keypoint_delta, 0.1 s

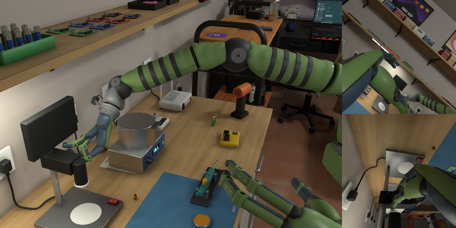R -283 521 797, -64 9 -76, 27 96 -11, 19, tips 16 16 147, 15 65 143, 6 35 79. L 146 309 402, -34 1 94, 87 40 31, 118, tips 15 27 141, 23 -110 144, 6 -110 144. Camera 1535, 0 45 89, 100 0 0

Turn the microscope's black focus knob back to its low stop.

R499500500506517498496483502t499510501i501491498m500500496
